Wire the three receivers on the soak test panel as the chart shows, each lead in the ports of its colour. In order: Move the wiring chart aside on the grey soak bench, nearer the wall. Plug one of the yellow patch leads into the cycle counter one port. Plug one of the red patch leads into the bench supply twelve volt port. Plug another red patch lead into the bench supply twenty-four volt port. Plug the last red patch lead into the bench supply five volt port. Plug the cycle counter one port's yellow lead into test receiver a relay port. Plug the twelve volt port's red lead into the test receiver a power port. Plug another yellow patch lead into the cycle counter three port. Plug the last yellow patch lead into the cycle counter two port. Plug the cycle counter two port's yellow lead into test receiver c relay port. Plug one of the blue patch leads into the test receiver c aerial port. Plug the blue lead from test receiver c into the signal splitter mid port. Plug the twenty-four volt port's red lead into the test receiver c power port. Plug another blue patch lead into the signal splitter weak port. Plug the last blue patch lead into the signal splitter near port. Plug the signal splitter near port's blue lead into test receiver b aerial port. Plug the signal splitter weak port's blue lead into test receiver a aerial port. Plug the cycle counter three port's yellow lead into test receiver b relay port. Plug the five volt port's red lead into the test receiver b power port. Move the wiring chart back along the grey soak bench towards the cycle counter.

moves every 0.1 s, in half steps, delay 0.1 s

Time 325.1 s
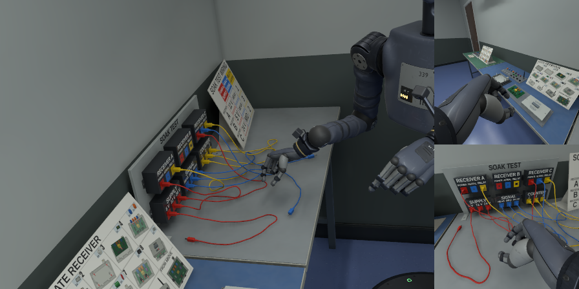C525 R514708616451575455427493568013t515527625i515566626m506544574r490540566l479539560e608692678 L562636476439575527560521577011t515472624i515435626m506457574r490460566l478461559e638679491

R584524489494466492500e545452570
R570532497496474494500e542458554
R550542496496484496500e535474527
R524542495e522492505
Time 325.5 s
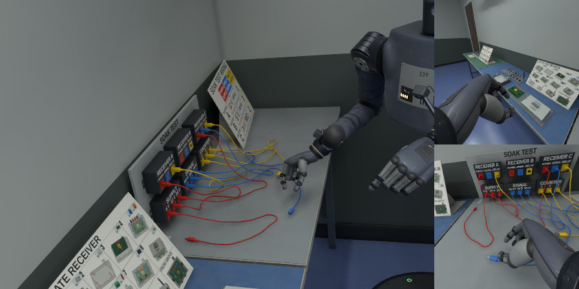C525 R530714612465574443414499552013t515527625i515566626m506544574r490540566l479539560e617684690 L562636477439575527560521577011t515472624i515435626m506457574r490460566l478461559e638679491

R506536494
R498522496
hold
R500500502
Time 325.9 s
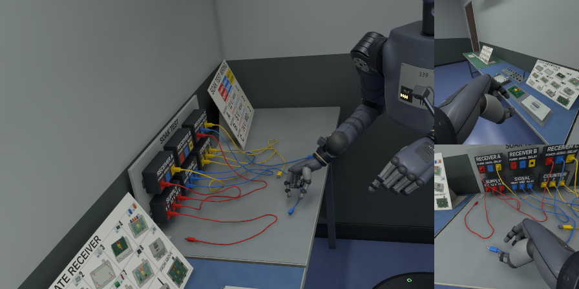C525 R532720611466574442414500550013t515527625i515566626m506544574r490540566l479539560e620683690 L562636476439575527560521577011t515472624i515435626m506457574r490460566l478461559e638679491

hold
R500500498
R492502488
R485508477
R481522469500502500500
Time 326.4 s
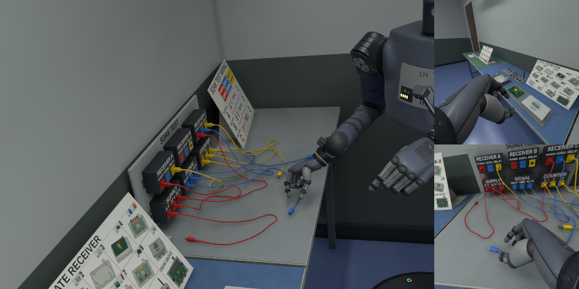C525 R532720611466574442414500550013t515527625i515566626m506544574r490540566l479539560e620684689 L562636476439575527560521577011t515472624i515435626m506457574r490460566l478461559e638679491

R481534469
R489536478500502500500e491516474
R498530492e498508488
R500520500e502504494
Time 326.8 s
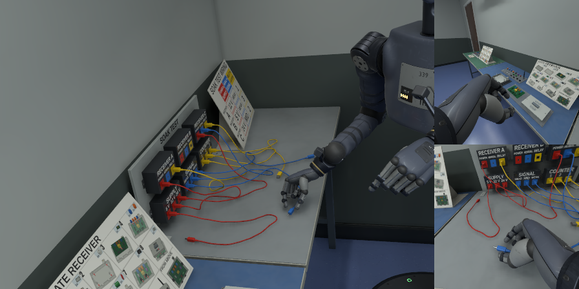C525 R528727604465574443414500551013t515527625i515566626m506544574r490540566l479539560e617689682 L562636476439575527560521577011t515472624i515435626m506457574r490460566l478461559e638679491

R500510500
R500508500
hold
Rt498501500
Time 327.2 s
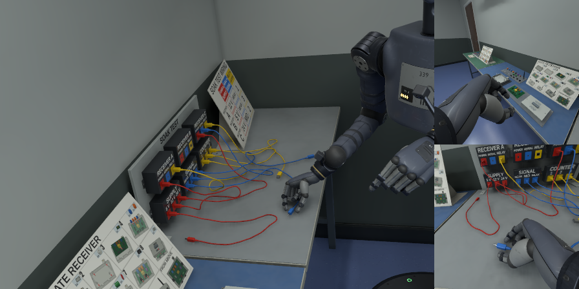C525 R528729604465574442414500551013t516527624i515566626m506544574r490540566l479539560e618689681 L562636476439575527560521577011t515472624i515435626m506457574r490460566l478461559e638679491

Rt498505500i500495500
hold
Rt499506500i500494500
Rt498506499i500493499
Rt498506499i500492499
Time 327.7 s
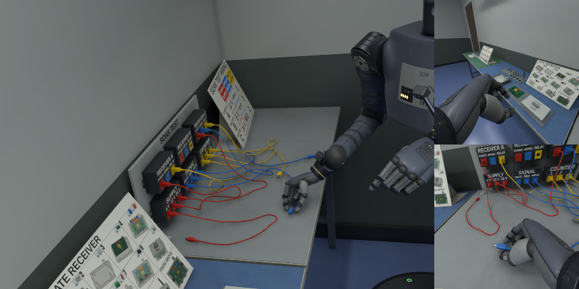C525 R528729604465574443414499552007t517531625i516564626m506544574r490540566l479539560e618689681 L562636476439575527560521577011t515472624i515435626m506457574r490460566l478461559e638679491

Rt499505499i501492499
Rt499505500i501494500
Rt498501499i500497499
Rt499510497i501489496m500500498r500500499l500500499
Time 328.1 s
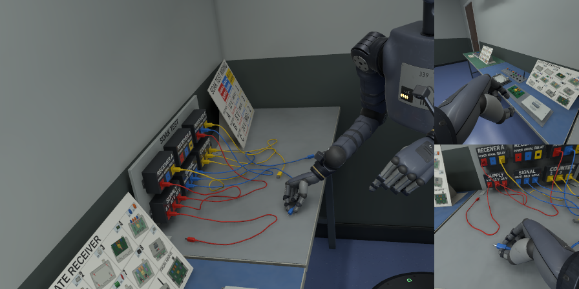C525 R528729604465574442414499552002t517534625i516558626m506544574r490540566l479539560e618689681 L562636476439575527560521577011t515472624i515435626m506457574r490460566l478461559e638679491

Rt500518493i503481492m500500497r500500497l500500497
Rt501524490i504477489m500500497
Rm500500497r500500497l501500497
Ri504477490m500500497r500500497l501501498
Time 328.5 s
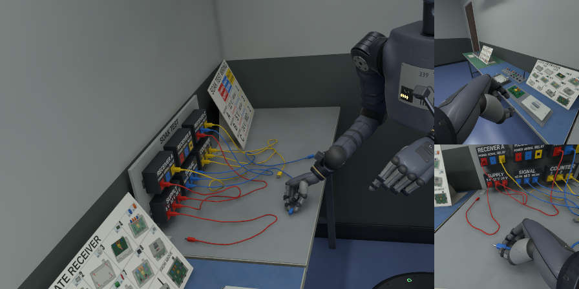C525 R528729604465574442414499551000t517535624i517556625m506544572r490540564l479539557e618689681 L562636476439575527560521577011t515472624i515435626m506457574r490460566l478461559e638679491

Rm500500497r500500497l501501498
R498504502m500500497r500500497l500500498
hold
Rt502523491m500500497r500501497l500500498
R502496504
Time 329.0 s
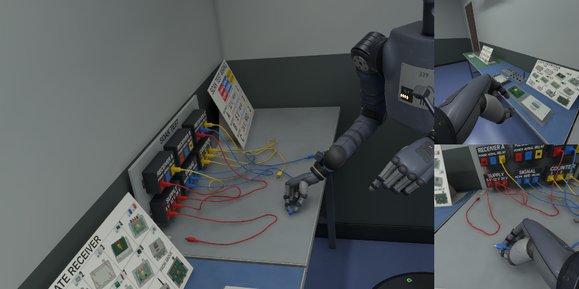C525 R528729604465574442414500551000t516535624i516556625m506544567r491540559l479540554e618690681 L562636476439575527560521577011t515472624i515435626m506457574r490460566l478461559e638679491

R502480506
R504450508500506500500t502520492i504480491m500500497r499501498l500501499
R508422512500516500500t500513496i502487495l500501499e512502490
R509408514500528500500t500510497i502490496m500501498l500501499e515512469
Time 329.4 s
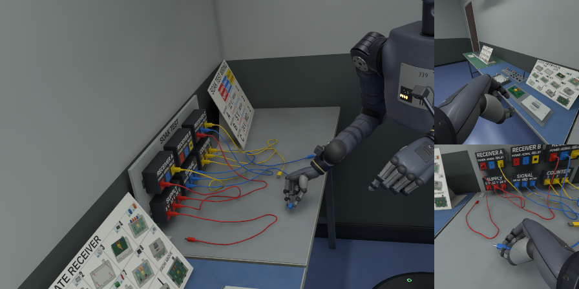C525 R528722606463574444416500554000t516535624i516556625m506544564r490541557l479541552e618689682 L562636476439575527560521577011t515472624i515435626m506457574r490460566l478461559e638679491

R505404516500534500500t500513496i502487495r500502499l500501499e512522447
R491410520500536500500t502516495i503485494e499530434
R471418529500538500500t502518493i503483493e477532429
R453432538500538500500t502520492i503480491e446528440
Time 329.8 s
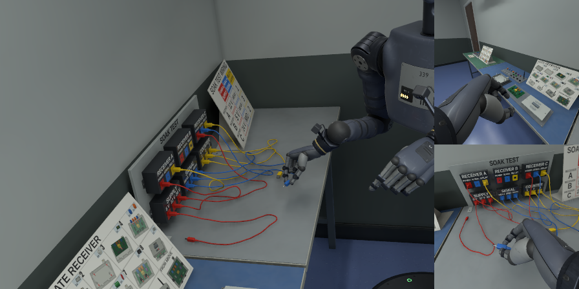C525 R528703610451574454432500573001t516535624i516557625m506545563r490543556l478542551e620693672 L562636476439575527560521577011t515472624i515435626m506457574r490460566l478461559e638679491

R440448542500538500500t502522491i504478490e418520459
R428462547500538500500t502519493i499479491e412516461
R424470547500538500500t507516495i494482492e420512453
R424474547500538500500t510509498i499489496e426506449
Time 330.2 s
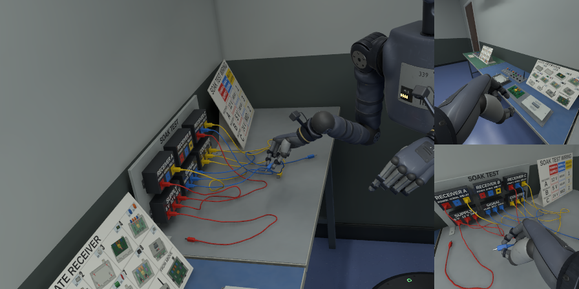C525 R514692620440574469454500589000t511537623i518557626m506545563r490543556l478542551e606698662 L562636476439575527560521577011t515472624i515435626m506457574r490460566l478461559e638679491

R424474547500536500500t509512496i502487495e424500451
R422474547502536500500t504513496i502489496e420494455
R422476547502538500500t501515495i502487495e418488457
R422476547500538500500t500517494i503484494e418480461
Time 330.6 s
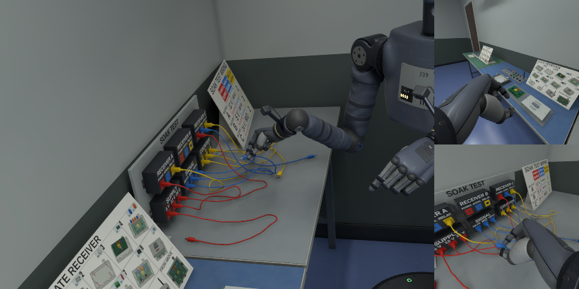C525 R497687631434574487480500598001t519535624i516557626m506545563r490543556l478542551e590698652 L562636476439575527560521577011t515472624i515435626m506457574r490460566l478461559e638679491

R424476545500538500500t500519493i503482493e419476465
R424474545500538500500t500521492i503479491e420472457
R422476545500536500500t501523490i503477489e422466455
R420480545500536500500e423458465
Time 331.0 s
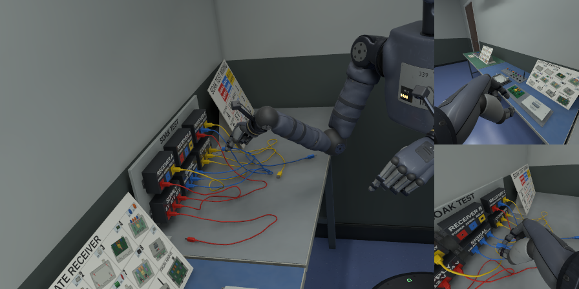C525 R480682641434575505508501600000t518536624i518557626m506545563r490543556l478542551e572693643 L562636476439575527560521577011t515472624i515435626m506457574r490460566l478461559e638679491

R418488545502536502500t503523491i502476489
R424502541500530502500
R435520533500520500500
R449530522500510500500
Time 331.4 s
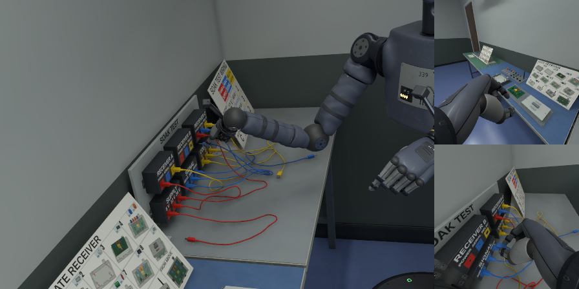C525 R463681651437575521531500595000t518536624i516557626m506545563r490543556l478542551e556683637 L562636476439575527560521577011t515472624i515435626m506457574r490460566l478461559e638679491

R465532515
R476528509
R486520505t502519492i503480491
R492512502t501512496i502487495
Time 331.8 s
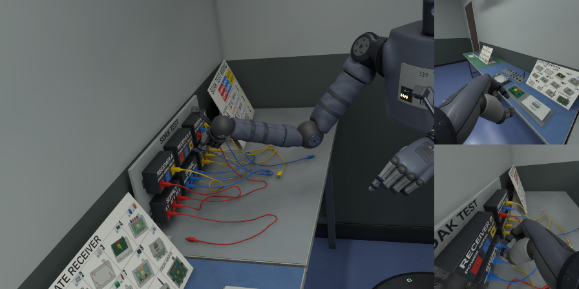C525 R456687654437575523534500594000t518536624i517557626m506545563r490543556l478542551e551679636 L562636476439575527560521577011t515472624i515435626m506457574r490460566l478461559e638679491

Rt501510497i499489496
Rt503510497i496488495
Ri500489496
hold
